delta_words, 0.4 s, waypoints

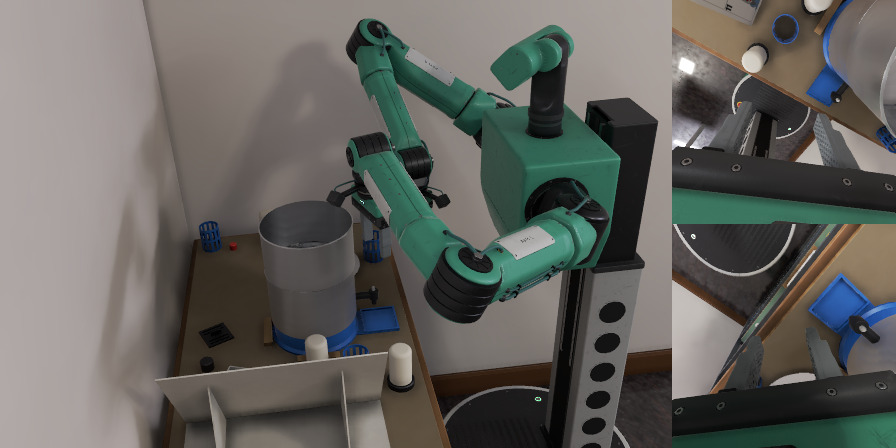R 130 939 1489, 0 100 0, -59 0 -81, 45. L 33 794 1260, 3 100 2, -43 0 90, 66. Base. Camera 1150, -3 51 86, 100 6 0

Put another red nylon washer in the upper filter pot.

R right 0 L left 102 down 31 near 37 tipaway 4 ccw 47 tipright 3 close 15 B500500500
